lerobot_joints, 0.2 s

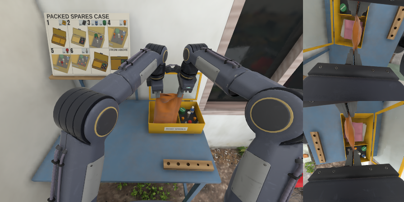R joints -23 29 -10 67 -13 77 -77, 558 -140 300, 19 8 -98, 98 3 19, 3. L joints -45 45 -24 55 -2 80 -63, 554 -31 300, 19 -7 -98, -98 -2 -19, 2. Torso joints 475. Base. Head 0 41. Camera 57 -1 697, 75 0 -66, 0 -100 0
{"right_j1.pos": -23.3, "right_j2.pos": 29.4, "right_j3.pos": -9.8, "right_j4.pos": 67.2, "right_j5.pos": -12.8, "right_j6.pos": 77.1, "right_j7.pos": -76.7, "right_grip.pos": 3, "left_j1.pos": -45.2, "left_j2.pos": 45.0, "left_j3.pos": -24.2, "left_j4.pos": 54.8, "left_j5.pos": -2.3, "left_j6.pos": 79.9, "left_j7.pos": -62.8, "left_grip.pos": 2, "t1.pos": 475.2, "forward.pos": 0.0, "left.pos": 0.0, "turn_left.pos": 0.0, "pan.pos": 0.1, "tilt.pos": 41.4}

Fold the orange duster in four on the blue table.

{"right_j1.pos": -22.8, "right_j2.pos": 29.6, "right_j3.pos": -9.6, "right_j4.pos": 67.5, "right_j5.pos": -12.8, "right_j6.pos": 76.1, "right_j7.pos": -77.7, "right_grip.pos": 0, "left_j1.pos": -45.5, "left_j2.pos": 44.9, "left_j3.pos": -24.6, "left_j4.pos": 56.0, "left_j5.pos": -2.5, "left_j6.pos": 78.5, "left_j7.pos": -61.8, "left_grip.pos": 4, "t1.pos": 475.2, "forward.pos": 0.0, "left.pos": -0.2, "turn_left.pos": 0.0, "pan.pos": 0.0, "tilt.pos": 41.3}
